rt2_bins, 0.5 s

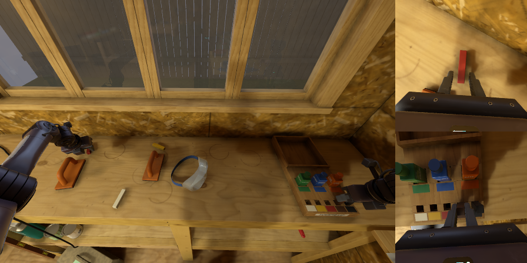R 385 -541 1072, 26 0 -97, -2 -100 0, 16. L 661 573 1021, 40 17 -90, 39 -92 1, 34. Base. Head 0 43. Camera 139 0 1646, 73 0 -69, 0 -100 0

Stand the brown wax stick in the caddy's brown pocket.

0 127 128 126 128 128 128 225 129 128 126 128 128 128 175 128 128 128 128 128
